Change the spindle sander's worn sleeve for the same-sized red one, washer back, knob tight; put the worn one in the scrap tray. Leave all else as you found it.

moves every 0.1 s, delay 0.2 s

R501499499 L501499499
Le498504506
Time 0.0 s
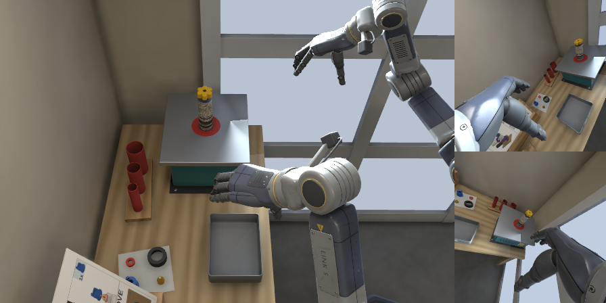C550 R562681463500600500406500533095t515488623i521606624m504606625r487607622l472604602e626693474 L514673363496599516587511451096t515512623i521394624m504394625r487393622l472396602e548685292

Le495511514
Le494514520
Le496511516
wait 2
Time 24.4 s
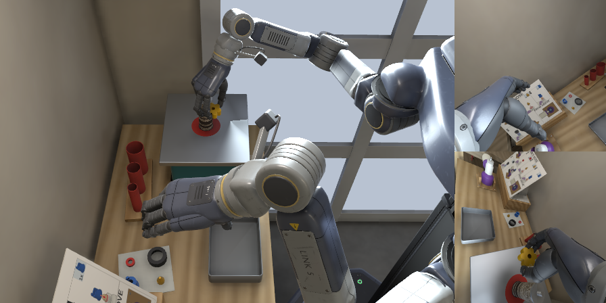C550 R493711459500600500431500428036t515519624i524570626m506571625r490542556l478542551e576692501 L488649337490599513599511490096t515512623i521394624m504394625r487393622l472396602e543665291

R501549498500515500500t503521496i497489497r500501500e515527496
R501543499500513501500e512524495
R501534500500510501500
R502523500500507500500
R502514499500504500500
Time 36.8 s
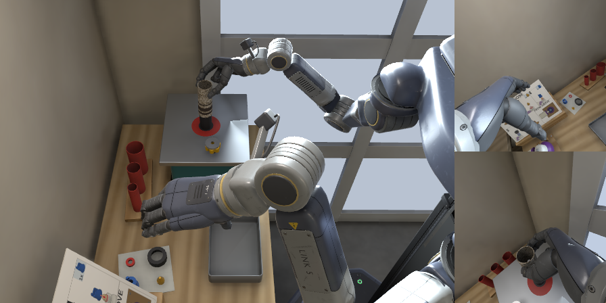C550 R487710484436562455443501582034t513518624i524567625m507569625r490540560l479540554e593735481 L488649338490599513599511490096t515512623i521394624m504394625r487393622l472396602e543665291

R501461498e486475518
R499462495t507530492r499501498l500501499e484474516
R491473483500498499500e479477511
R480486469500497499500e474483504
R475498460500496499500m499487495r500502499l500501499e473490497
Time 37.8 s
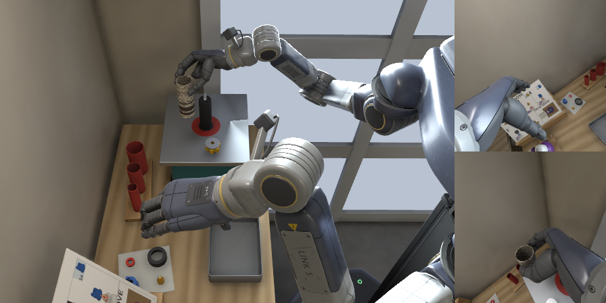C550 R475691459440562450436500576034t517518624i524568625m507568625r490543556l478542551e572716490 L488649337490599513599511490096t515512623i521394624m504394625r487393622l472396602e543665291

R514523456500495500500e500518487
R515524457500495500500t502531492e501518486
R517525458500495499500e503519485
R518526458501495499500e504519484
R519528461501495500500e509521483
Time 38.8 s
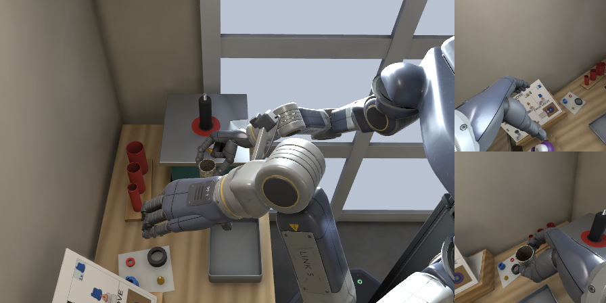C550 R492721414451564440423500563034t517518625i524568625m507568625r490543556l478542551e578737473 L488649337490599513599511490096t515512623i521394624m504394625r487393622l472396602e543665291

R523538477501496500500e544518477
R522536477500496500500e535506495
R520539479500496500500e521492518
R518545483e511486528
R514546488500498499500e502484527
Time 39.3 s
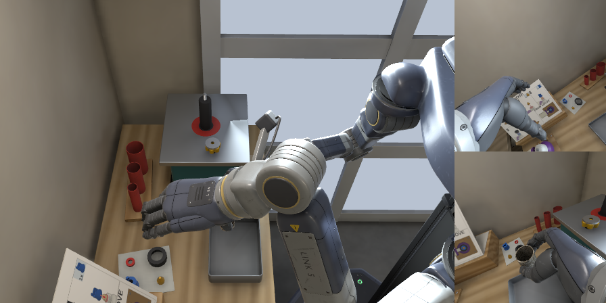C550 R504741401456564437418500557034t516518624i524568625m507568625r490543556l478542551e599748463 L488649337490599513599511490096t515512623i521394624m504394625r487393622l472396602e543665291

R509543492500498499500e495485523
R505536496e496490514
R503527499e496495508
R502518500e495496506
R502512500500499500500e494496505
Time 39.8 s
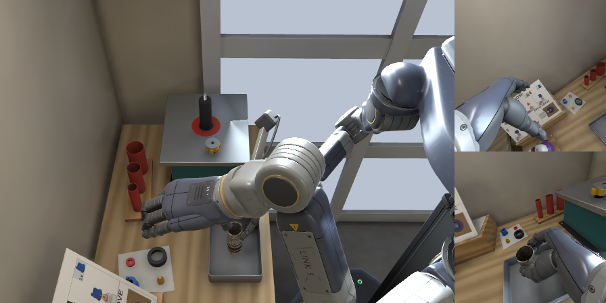C550 R509764396458564436417500555034t516518624i524568625m507568625r490543556l478542551e601740475 L488649337490599513599511490096t515512623i521394624m504394625r487393622l472396602e543665291

R501506499e496498503
R501502501
R501500501
R501500500
hold
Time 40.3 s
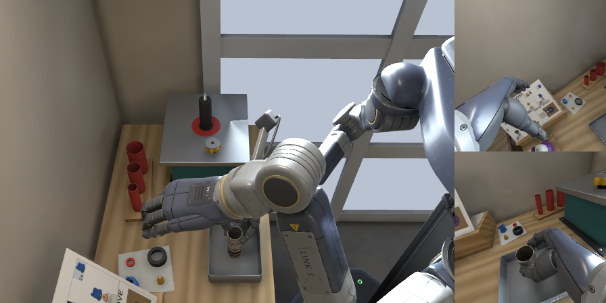C550 R509768396458564435416500554034t516518624i524568625m507568625r490543556l478542551e599739477 L488649337490599513599511490096t515512623i521394624m504394625r487393622l472396602e543665291

hold
R501499500t501519496i499491498m499492498
R501498500t500503500i500499500m500499500
R501497500t500499500i500501500m500501500
R501495500t500498500i500502500m500502500
R501487500t500497500i500503500m500503500
R500476500t500496500i500508500m500507500r500499501l500499501
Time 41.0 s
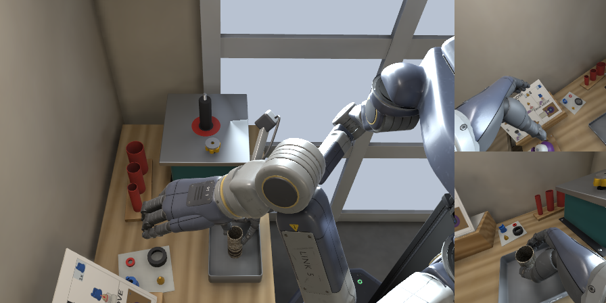C550 R509768396458564436416500554038t516516625i525569626m507570625r490543556l478542551e599739477 L488649337490599513599511490096t515512623i521394624m504394625r487393622l472396602e543665291

R496465502501501499500t500489500i499515500m500515500r500499504l500500503
R491458506503502498500t500489500i499517500m500516500l500499503
R481460513505503496500t500493500r500499507l501497504e470501494
R472465520507504494500r500499505l501498504e458495496
R466470523508504493500r500499505l501499504e450486500
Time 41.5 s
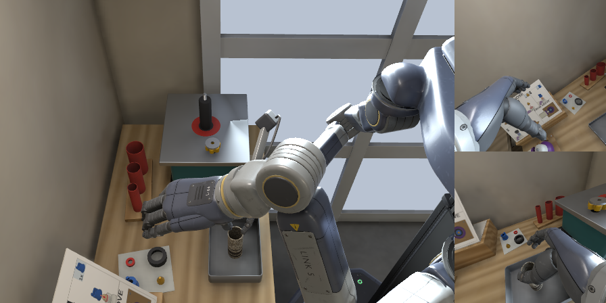C550 R506751398459567438417501556066t516504625i524587626m507586626r490541560l478541554e594739477 L488649337490599513599511490096t515512623i521394624m504394625r487393622l472396602e543665291

R462473525508505493500r500500502e449477504
R460477526508505494500t499501500l500500502e453471505
R460481527508505494500r500500501e459470505
R459485528508505495500e465471503
R458489528507504495500e470472501
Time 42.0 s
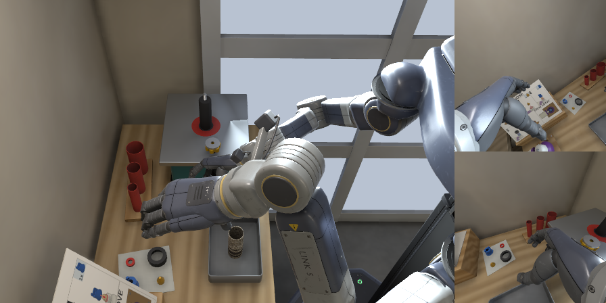C550 R486738412465581453422502563070t515504625i524590626m507589626r490540565l479539559e569730477 L488649337490599513599511490096t515512623i521394624m504394625r487393622l472396602e543665291

R458492528507504495500e473473499
R458493529507504495500e475474496
R458497529506504495500e477477493
R458503529506503496500e479480491
R459509529505503497500e482485489
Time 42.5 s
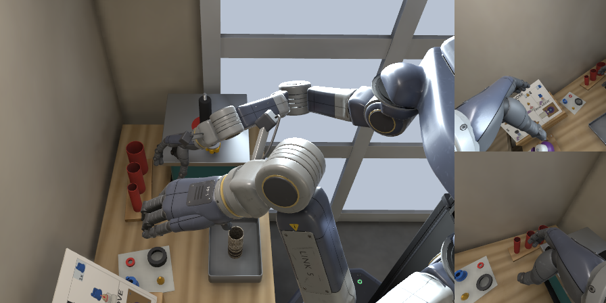C550 R462733427471590467427502569070t515504625i524590626m507589626r490540566l479539559e553714477 L488648337490599513599511490096t515512623i521394624m504394625r487393622l472396602e543665291

R460514528504503498500e484488487
R462518528503502499500e484491485
R465522526502501499500e484493482
R473526520502501500500e488498482
R483528513e492503485
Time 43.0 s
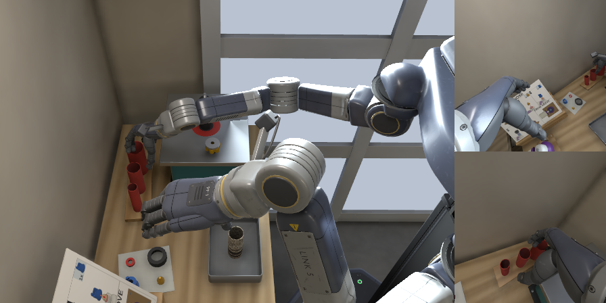C550 R439740443476594474430502572069t515504625i524590626m507589626r490540566l479539559e543706471 L488649337490599513599511490096t515512623i521394624m504394625r487393622l472396602e543665291

R494525506
R500519502
R502510500
hold
R501500500
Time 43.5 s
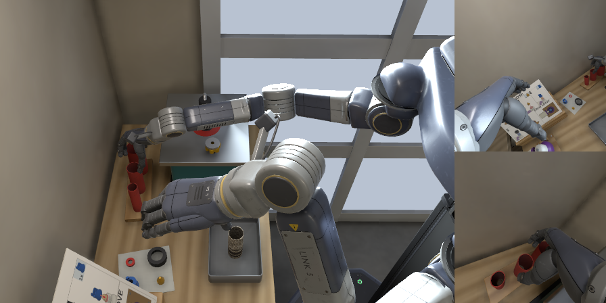C550 R432753448476594476431501572069t515504625i524590626m507589626r490540566l479539559e540707465 L488649337490599513599511490096t515512623i521394624m504394625r487393622l472396602e543665291

hold
hold
hold
R502504500t500502500i500497500m499496500
R503510499t500503500i500496500m499495500
R503515499m500495500
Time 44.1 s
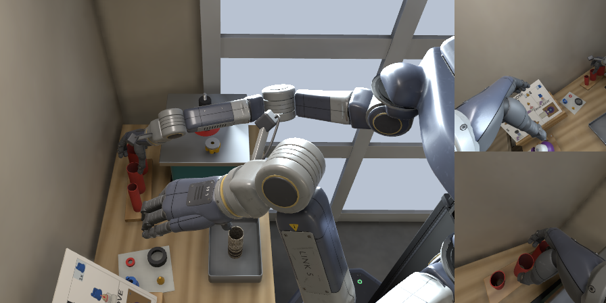C550 R432753448475594476431500572069t515504625i524590626m507589626r490540566l479539559e540707465 L488649337490599513599511490096t515512623i521394624m504394625r487393622l472396602e543665291

R503516500t500503500i500496500m500495500
R503514500t500503500i500496500m500495500
R502511500i500496500m500495500
R501507500t500503500i500496500m500495500
R501503500t500503500i500495500m500495500
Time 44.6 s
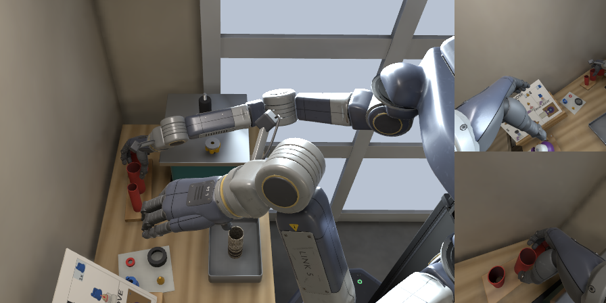C550 R433761447475594476431500572059t515508625i524584626m506581626r490540566l479539559e541711464 L488649337490599513599511490096t515512623i521394624m504394625r487393622l472396602e543665291

R500500501t500504500i500495500m500494500
Ri500495500m500494500
R500499501t500504500i500494500m500494500
R500499501t500504500i500494500m500494500
Rt500505500i500494500m500494500
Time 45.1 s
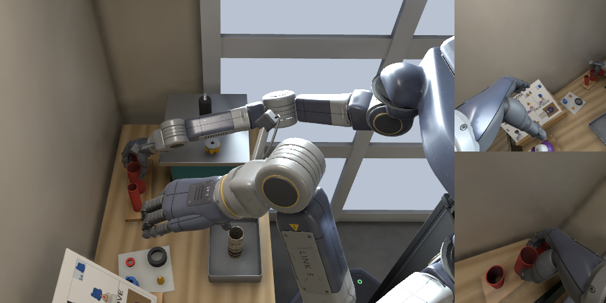C550 R433763448475594476431500572046t515513625i524577626m506573626r490540566l479539559e541711463 L488649337490599513599511490096t515512623i521394624m504394625r487393622l472396602e543665291

R501497500t500500499i500494500m500499500
R502488500i500494499m500500499
R502478499i500494500
R501470499t501508500i500498500m500496499e495486504
R501464500t501518498i499495498m500492498r500500497l500501498e495482506
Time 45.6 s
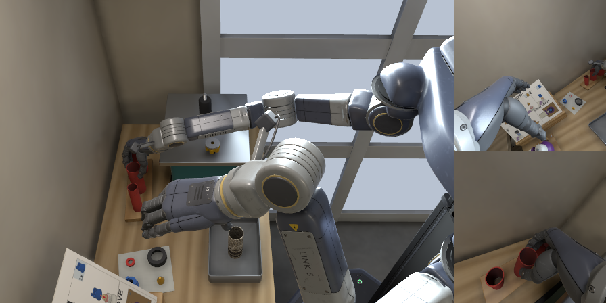C550 R432761448475594476431500572039t515514624i524568626m506568626r490540566l479539559e541711463 L488649337490599513599511490096t515512623i521394624m504394625r487393622l472396602e543665291

R502456501t502525496i499491497m500489497l501500497
R502450500t502521496r500500497l501501497
R502447500t501516497i499492498m500492497r500500497l501501498
R503447501r500500497l501500498
R508448504r500500497l500500498e496475506
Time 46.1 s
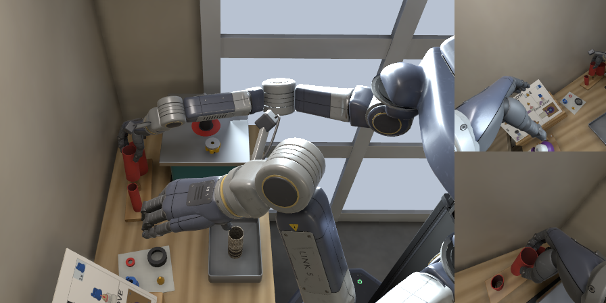C550 R432740448475594476431500572034t515517624i524567625m507567625r490540563l479539557e539702467 L488649337490599513599511490096t515512623i521394624m504394625r487393622l472396602e543665291

R515450508r500500497l500500498e502475513
R523454513e507482517
R529459518t501517497i498491498m499491497r500501497l500501498
R533464521t502520496i498490497m499490496
R535467522t502522496i498489497m499489496l500501498
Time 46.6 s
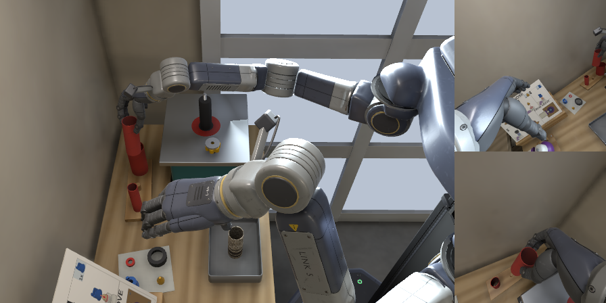C550 R438713452475594476431500572034t515517624i524567625m507566625r490540559l479540554e540691473 L488649337490599513599511490096t515512623i521394624m504394625r487393622l472396602e543665291

R537469523500500499500t502523495r499501499
R538470523l500501499e521490522
R538471523m500489496r499501499e522490521
R539474524e524494520
R542480526e527498520
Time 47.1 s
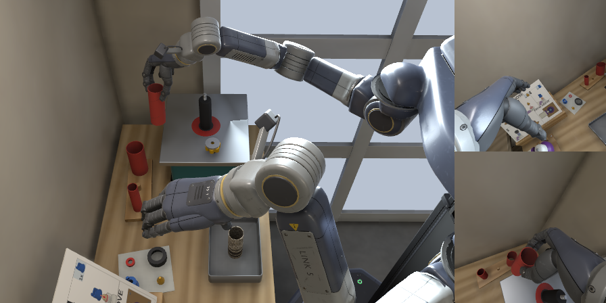C550 R457695464475594476431500572034t515517624i523567625m506566625r490542557l478541551e550687486 L488649337490599513599511490096t515512623i521394624m504394625r487393622l472396602e543665291

R543487526
R542495525
R538502523
R526510515
R513517507t501520496i499491497m500490496r500501499
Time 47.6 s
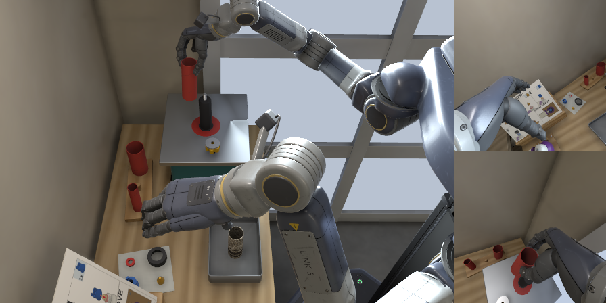C550 R479686479475594476431500572034t515517624i523567625m506566625r490542556l478542551e566687497 L488648337490599513599511490096t515512623i521394624m504394625r487393622l472396602e543665291

R505518502t501517497i499492498m500491497e510511502
R502514500t501516497m500492497
R501507499
hold
hold
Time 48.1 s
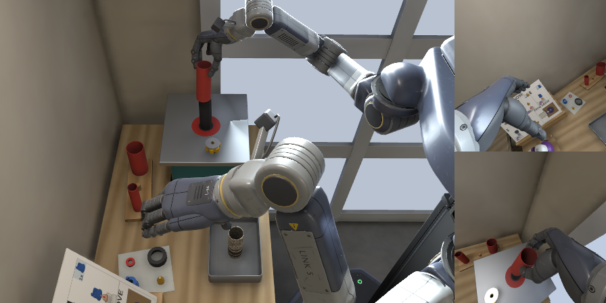C550 R486694484476594476431500572034t515517624i524567625m506566625r490543556l478542551e575694500 L488649337490599513599511490096t515512623i521394624m504394625r487393622l472396602e543665291

hold
hold
R501500499505500498500
R500501500510500496500
R500503499
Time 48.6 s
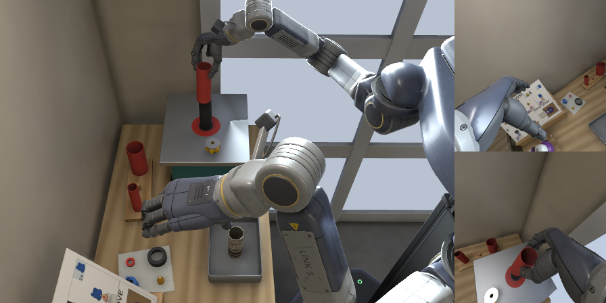C550 R486694484476594476431500572034t515517624i524567625m506566625r490543556l478542551e575695500 L488649337490599513599511490096t515512623i521394624m504394625r487393622l472396602e543665291

R501504499
R502506499501500500500
R502507499
R501508499
R501510499
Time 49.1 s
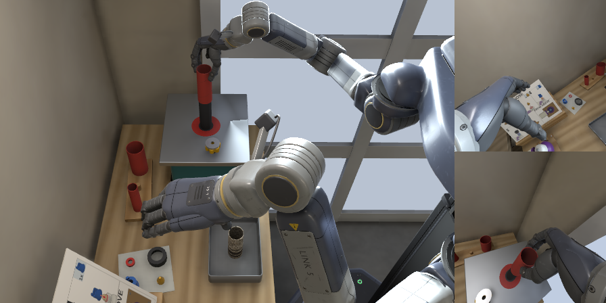C550 R486697484479597485431496572034t515517624i524567625m506566625r490543556l478542551e574694500 L488649337490599513599511490096t515512623i521394624m504394625r487393622l472396602e543665291

R501515500t500519497i499491498m500491497
R501521500t500521496i499490497m500490496
R501527500t500524495i499489497m499489495
R501529500m499489496e508516498
R501530500e509515498
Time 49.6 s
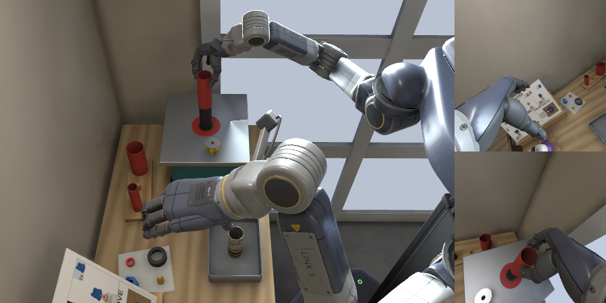C550 R486703484479597485431495572034t516517624i524566625m507566625r490543556l478542551e575698499 L489649337490599513599511490096t515512623i521394624m504394625r487393622l472396602e543665291

R501530500
R501528499
R501527500
R501524500
R501521500
